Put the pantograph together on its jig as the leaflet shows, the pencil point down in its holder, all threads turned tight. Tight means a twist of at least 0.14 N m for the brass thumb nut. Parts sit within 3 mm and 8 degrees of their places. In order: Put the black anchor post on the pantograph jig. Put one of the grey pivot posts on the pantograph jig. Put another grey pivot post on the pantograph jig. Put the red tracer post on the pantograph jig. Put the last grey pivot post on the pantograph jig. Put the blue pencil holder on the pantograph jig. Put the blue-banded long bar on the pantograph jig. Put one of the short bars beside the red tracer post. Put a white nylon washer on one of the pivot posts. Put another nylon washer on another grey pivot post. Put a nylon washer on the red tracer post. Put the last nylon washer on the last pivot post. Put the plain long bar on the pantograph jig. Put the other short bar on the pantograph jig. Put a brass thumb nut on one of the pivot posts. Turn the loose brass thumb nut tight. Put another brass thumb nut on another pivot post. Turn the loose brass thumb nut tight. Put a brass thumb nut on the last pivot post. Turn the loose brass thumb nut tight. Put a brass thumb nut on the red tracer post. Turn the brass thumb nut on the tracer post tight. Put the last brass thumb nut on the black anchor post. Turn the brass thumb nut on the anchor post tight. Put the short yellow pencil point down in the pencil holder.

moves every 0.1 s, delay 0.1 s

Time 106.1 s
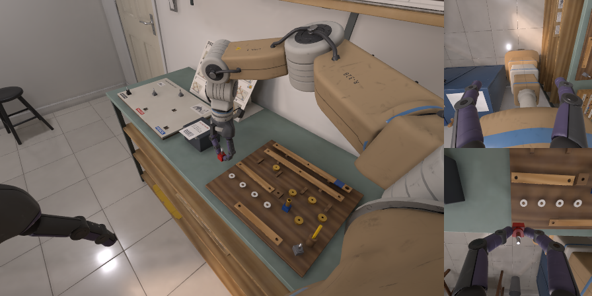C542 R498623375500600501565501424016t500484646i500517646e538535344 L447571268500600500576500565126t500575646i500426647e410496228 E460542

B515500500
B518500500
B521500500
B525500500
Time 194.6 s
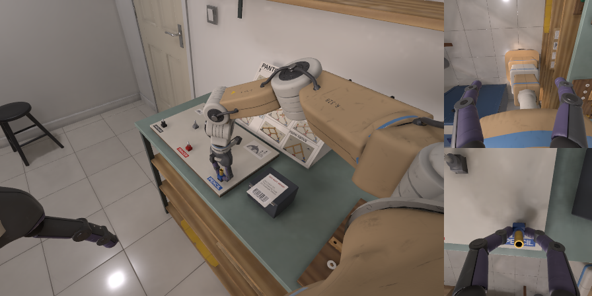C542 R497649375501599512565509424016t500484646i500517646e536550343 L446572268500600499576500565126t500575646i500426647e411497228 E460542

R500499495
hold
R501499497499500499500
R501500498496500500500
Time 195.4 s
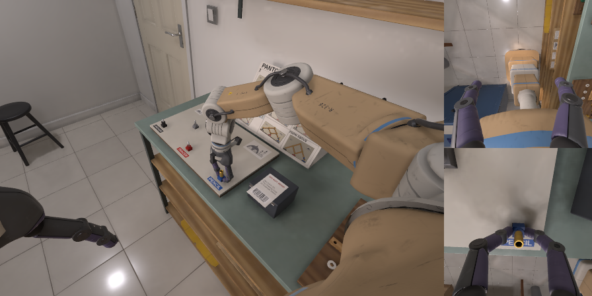C542 R498651375500600500565500424016t500484646i500517646e531553341 L446572268500600499576500565126t500575646i500426647e411497228 E460542

hold
hold
Rt500509497i500484494
Rt500507498i500488496
Rt500502499i500496499
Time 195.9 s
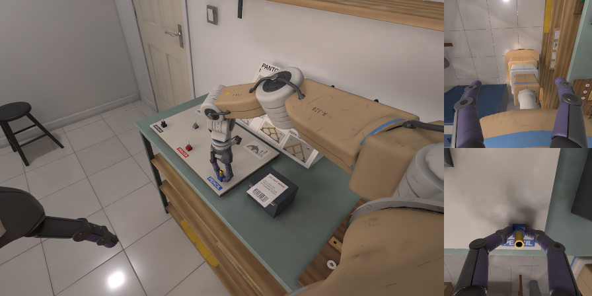C542 R497651375500600498565499424016t500484646i500518646e529554340 L446572268500600499576500565126t500575646i500426647e411497228 E460542

Rt500499500i500501500
Rt500497500i500503500
Rt500495500i500504500
Rt500490500i500507500
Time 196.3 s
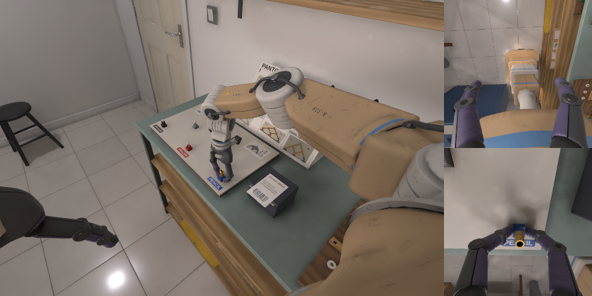C542 R497651375500600498565499424022t500482646i500521647e529554340 L446573268500600499576500565126t500575646i500426647e411497228 E460542

Rt500490500
Rt500491500i500505500
R501497497i500503500
R501487497t500497500i500501500
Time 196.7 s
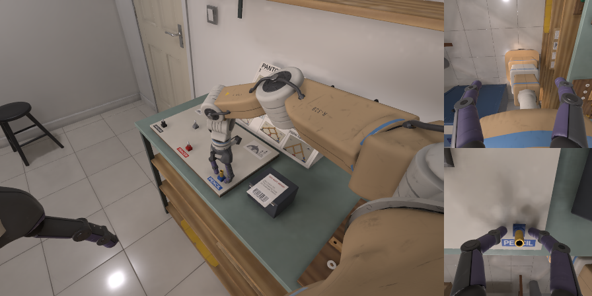C542 R497651375500600498565499424039t500471646i500527647e529554340 L446572268500600499576500565126t500575646i500426647e411497228 E460542

R501474498t500504499i500494498
R502456498t500509498i500487497
R506444498500503500500t500501500i500498500
R524448498500512499500t500503500i500496500
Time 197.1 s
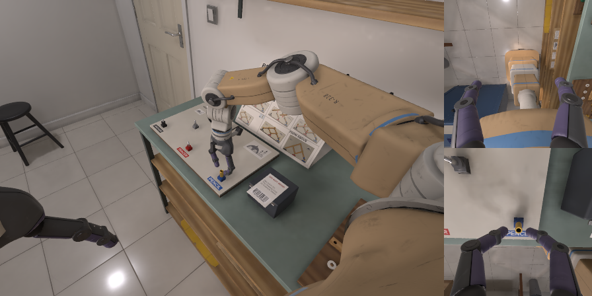C542 R498635376499600499563500423026t500476645i500519645e536543343 L446572268500600499576500565126t500575646i500426647e411497228 E460542

R545461499499522499500t500498502i500506502e543475504
R561478500499529499500t500500501e553483502
R569491501499533499500
R572497501499534499500
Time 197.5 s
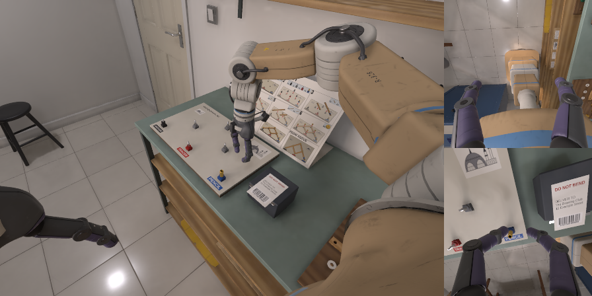C542 R521625377500600499530499405032t500475646i500524647e559535344 L446572268500600499576500565126t500575646i500426647e411497228 E460542

R570498501500534500500
R571498501500534499500
R569498501500533499500
R571498501500534499500
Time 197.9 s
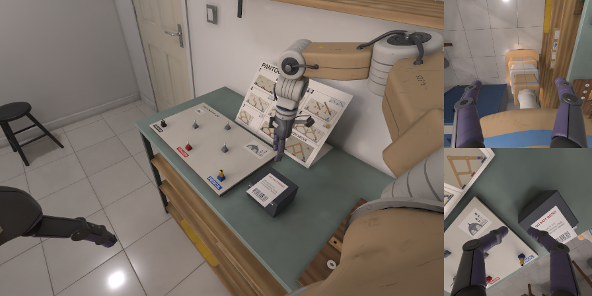C542 R550625378500600499481499402033t500475646i500525647e581538338 L446572268500600499576500565126t500575646i500426647e410497228 E460542

R570498501501534499500
R567498501501533499500
R563498501500531499500
R551498501500525499500
